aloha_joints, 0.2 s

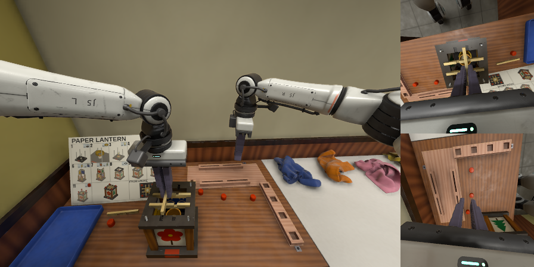R joints 106 42 -101 78 -78 92 -28, 540 -280 1026, 0 0 -100, -89 45 0, 18. L joints 123 4 -121 85 -52 70 49, 454 -5 1016, 0 0 -100, 26 96 0, 7. Torso joints 380. Base. Camera 157 -24 1374, 83 -23 -50, -27 -96 0
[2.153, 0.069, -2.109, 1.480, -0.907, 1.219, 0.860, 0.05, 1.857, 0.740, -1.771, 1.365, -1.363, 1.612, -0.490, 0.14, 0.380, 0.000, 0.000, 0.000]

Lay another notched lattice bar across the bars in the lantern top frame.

[2.151, 0.070, -2.110, 1.479, -0.906, 1.220, 0.860, 0.03, 1.857, 0.740, -1.770, 1.365, -1.363, 1.612, -0.491, 0.14, 0.380, 0.000, 0.000, 0.000]
